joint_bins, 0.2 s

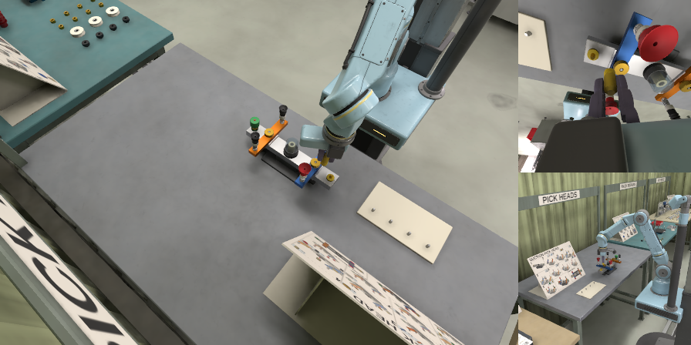R joints -10 22 3 106 -18 61 -33, 515 98 131, -1 -1 -100, 50 -87 0, 15. Torso joints 482. Base. Camera 951 228 775, -40 -31 -86, -63 78 1

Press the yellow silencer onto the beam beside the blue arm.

120 133 130 126 128 125 138 0 128 128 128 128
